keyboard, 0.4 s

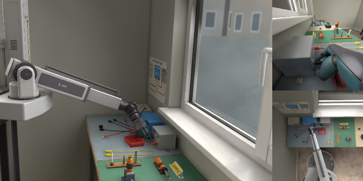R 110 643 1622, 64 76 -8, -10 -2 -99, 6, tips 10 32 119, 15 69 123, 6 36 86, -8 32 77, -19 32 70. Base. Camera 678, 1 22 98, 100 -4 0

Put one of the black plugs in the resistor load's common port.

> a5 s5 q8 z26 thumb 5 -5 0
